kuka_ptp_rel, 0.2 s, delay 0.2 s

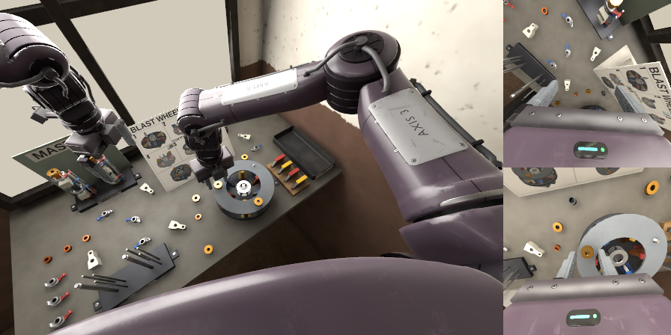R joints 96 5 -112 84 -69 8 150, 467 24 923, 0 0 -100, 33 -94 0, 42. L joints 121 44 -124 97 -76 20 29, 511 258 1050, 0 0 -100, 94 -34 0, 110. Torso joints 779. Base. Camera 127 -13 1478, 55 -12 -83, -21 -98 0

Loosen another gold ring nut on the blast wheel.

R: PTP_REL {A1 -0.44, A2 -0.06, A3 -0.23, A4 -0.26, A5 0.30, A6 -0.31, A7 -0.16}
R: GRIP(42.9)
